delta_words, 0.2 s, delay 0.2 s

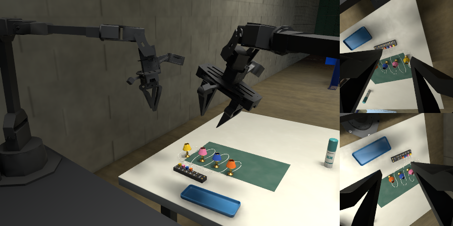R 100 223 598, -26 92 29, -68 -39 62, 46. L -49 245 757, 17 98 -8, -23 12 97, 44. Camera 459, 0 33 94, 100 0 0

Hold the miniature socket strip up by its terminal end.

R right 5 down 12 away 18 tipaway 7 cw 1 tipleft 6 L right 19 down 39 away 2 cw 15 tipright 5
